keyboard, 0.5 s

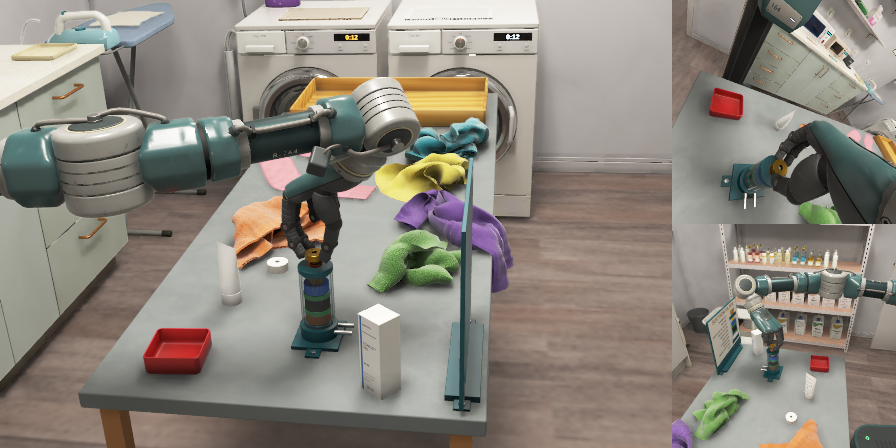R -52 495 1022, -1 100 1, -79 -1 61, 17, tips 15 31 124, 23 63 125, 6 63 125, -10 43 56, -22 42 51. Base. Camera 629, -2 41 91, 100 5 0

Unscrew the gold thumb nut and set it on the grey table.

> a1 e9 z3 thumb -1 -18 5 index 1 7 2 middle 0 6 2
